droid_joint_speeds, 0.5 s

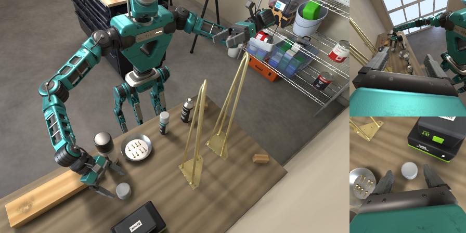R joints 62 66 -59 63 -68 60 -53, 580 -463 83, 55 42 -72, 61 -79 0, 80. L joints 74 39 -27 87 -48 90 -63, 430 133 404, -17 -95 -27, -87 27 -41, 94. Torso joints 224. Camera 886 -490 871, -44 41 -80, 60 80 8

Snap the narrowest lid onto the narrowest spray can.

[-0.12, -0.20, -0.01, -0.20, 0.01, -0.14, -0.14, 0.15, 0.00, 0.00, 0.00, 0.00, 0.00, 0.00, 0.00, 0.00, 0.000]
